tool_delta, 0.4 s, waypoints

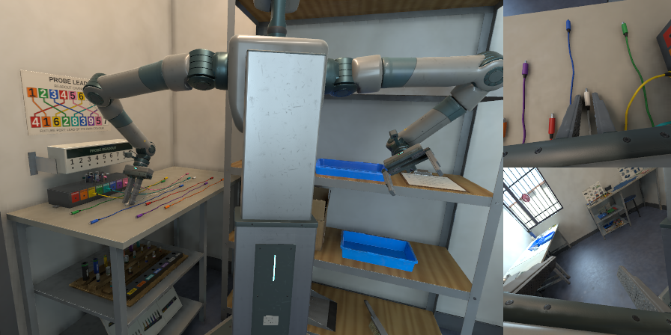R 508 188 803, -25 33 -91, -69 60 41, 128. L -536 419 1159, -15 87 -47, -95 0 30, 22. Base. Camera 1235, 1 20 98, 100 -4 0

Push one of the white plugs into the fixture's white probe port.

R500500499 L500500501501499500478 B500500500
